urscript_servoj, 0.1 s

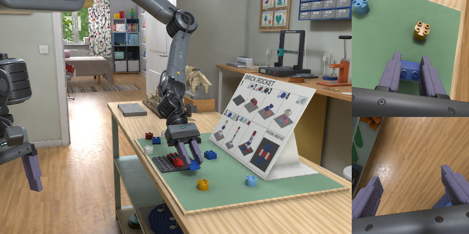R joints 20 -2 8 76 44 -92 116, 532 -312 933, 7 10 -99, 22 -97 -8, 94. L joints 43 45 -105 85 19 -27 -104, 504 218 856, 71 -23 -67, -31 -95 -1, 30. Torso joints 611. Base. Camera 1183 -525 1235, -69 68 -23, 70 71 0
servoj([0.3492, -0.0362, 0.1392, 1.3184, 0.7728, -1.6129, 2.0271]) # right
rq_move(0) # right
servoj([0.7424, 0.7909, -1.8354, 1.4820, 0.3305, -0.4645, -1.8159]) # left
rq_move(173) # left
set_torso([0.611])
set_base([0.000, 0.000, 0.0000])

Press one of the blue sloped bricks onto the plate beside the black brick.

servoj([0.8030, 0.8723, -1.8782, 1.5465, 0.2704, -0.3025, -1.8981]) # left
rq_move(255) # left
set_base([0.000, 0.000, 0.0001])
